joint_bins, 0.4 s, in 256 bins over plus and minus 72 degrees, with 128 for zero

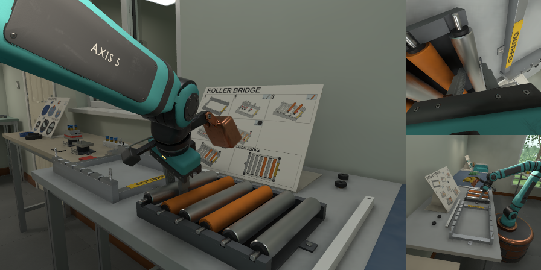R joints -3 -24 131 15 45 19, 504 67 41, 46 21 -86, 30 88 38, 35. Camera 14 -207 248, 91 39 -16, 39 -92 -1

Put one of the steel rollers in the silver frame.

132 129 130 144 126 116 82
